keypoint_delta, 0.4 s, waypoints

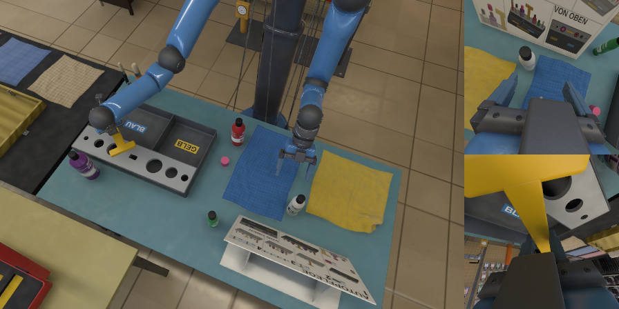R -458 951 610, -24 87 43, -87 0 -49, 31. L 232 905 387, -12 85 -52, -98 0 21, 94. Base. Camera 1911, 2 89 45, 100 -2 0

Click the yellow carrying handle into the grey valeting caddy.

R502498500473500485527500515 L504502500500500500500500500 B500500500
